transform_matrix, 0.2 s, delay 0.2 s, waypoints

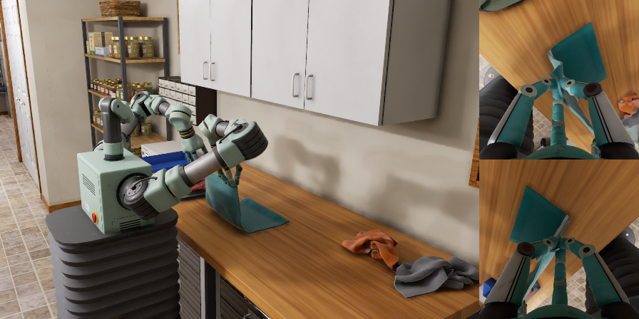R 425 -119 219, 37 0 -93, -93 0 -37, 0, tips 0 -10 148, 5 3 147, -5 6 147. L 425 130 219, 37 0 -93, 93 0 37, 0, tips 0 9 147, 5 -6 147, -5 -5 147. Base. Camera -419 -1452 765, 53 80 -28, 84 -55 1
right matrix: 0.003 -0.929 0.370 0.425 -1.000 -0.002 0.003 -0.119 -0.002 -0.370 -0.929 0.219; gripper: 0.000; thumb: 0.000 -0.010 0.148; index: 0.005 0.003 0.147; middle: -0.005 0.006 0.147
left matrix: -0.004 0.928 0.373 0.425 1.000 0.004 0.000 0.130 -0.002 0.373 -0.928 0.219; gripper: 0.000; thumb: 0.000 0.009 0.147; index: 0.005 -0.006 0.147; middle: -0.005 -0.005 0.147
base: 0.000 0.000 0.000

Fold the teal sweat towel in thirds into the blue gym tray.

right matrix: 0.003 -0.971 0.237 0.378 -1.000 -0.002 0.001 -0.119 -0.001 -0.237 -0.971 0.171; gripper: 0.027; thumb: 0.000 0.014 0.133; index: -0.022 -0.013 0.125; middle: 0.021 -0.012 0.124
left matrix: -0.004 0.971 0.239 0.378 1.000 0.003 0.002 0.129 0.001 0.239 -0.971 0.172; gripper: 0.024; thumb: 0.000 -0.013 0.133; index: -0.020 0.011 0.125; middle: 0.021 0.012 0.124
